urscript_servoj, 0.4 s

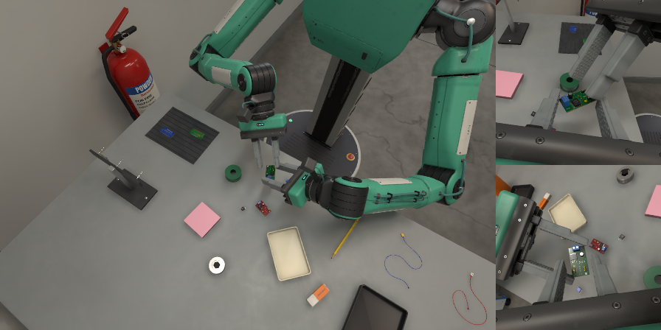R joints 51 19 -51 113 -135 80 44, 585 48 155, 44 55 -71, 51 -81 -30, 34. L joints 39 30 -32 101 92 -76 129, 593 71 134, 3 -86 -51, -100 2 -8, 49. Torso joints 636. Camera 874 206 768, -36 -28 -89, -62 78 0
servoj([0.8893, 0.3259, -0.8898, 1.9723, -2.3561, 1.4015, 0.7604]) # right
rq_move(176) # right
servoj([0.6891, 0.5217, -0.5512, 1.7545, 1.5990, -1.3182, 2.2523]) # left
rq_move(141) # left
set_torso([0.636])

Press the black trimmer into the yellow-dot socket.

servoj([1.0045, 0.2243, -0.8665, 1.7394, -2.2375, 1.6860, 0.9949]) # right
servoj([0.6331, 0.5680, -0.4548, 1.7793, 1.6795, -1.2984, 2.0303]) # left
rq_move(164) # left
